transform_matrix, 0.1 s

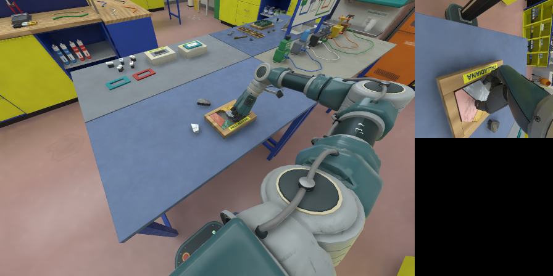R 440 -472 39, 51 0 -86, -49 83 -29, 29, tips 15 16 124, 15 77 126, 6 44 68, -10 41 60, -22 40 54. Base. Camera 111 -50 545, 48 -35 -81, -59 -81 0
matrix: -0.707 -0.486 0.514 0.440 -0.565 0.825 0.002 -0.472 -0.426 -0.289 -0.858 0.039; gripper: 0.029; thumb: 0.015 0.016 0.124; index: 0.015 0.077 0.126; middle: 0.006 0.044 0.068; ring: -0.010 0.041 0.060; little: -0.022 0.040 0.054
base: 0.000 0.000 0.000

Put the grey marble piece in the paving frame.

gripper: 0.030; index: 0.015 0.077 0.125; middle: 0.006 0.044 0.073; ring: -0.010 0.040 0.064; little: -0.021 0.039 0.057
